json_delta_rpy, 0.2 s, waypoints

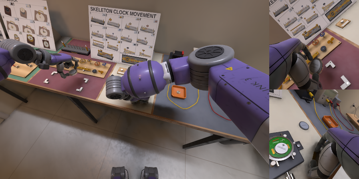R 426 -28 796, 1 -2 -100, 32 -95 3, 14, tips 17 26 106, 17 68 108, 6 43 74, -10 41 65. L 544 329 888, 0 0 -100, -91 41 0, 24, tips 16 -20 107, 17 -73 108, 6 -45 63, -10 -43 56. Base. Camera 155 0 1307, 56 0 -83, 0 -100 0

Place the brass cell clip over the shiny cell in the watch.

{"right": {"position": {"x": -0.2, "y": -0.2, "z": -1.0}, "grip": 0.12, "thumb": {"thumb_x": 0.5, "thumb_y": 2.4, "thumb_z": -0.1}, "index": {"index_x": 0.5, "index_y": -4.0, "index_z": 0.0}, "middle": {"middle_x": 0.0, "middle_y": 0.0, "middle_z": 0.1}, "ring": {"ring_x": 0.0, "ring_y": 0.0, "ring_z": 0.1}}, "left": {"position": {"x": 0.0, "y": -0.4, "z": -0.5}, "grip": 0.10, "thumb": {"thumb_x": 0.3, "thumb_y": -4.8, "thumb_z": -1.7}, "index": {"index_x": 0.9, "index_y": 5.4, "index_z": -1.8}, "middle": {"middle_x": 0.0, "middle_y": 0.0, "middle_z": 0.8}, "ring": {"ring_x": 0.0, "ring_y": -0.1, "ring_z": 0.8}}, "base": {"forward": -0.8, "left": 0.0, "turn_left": 0.0}}
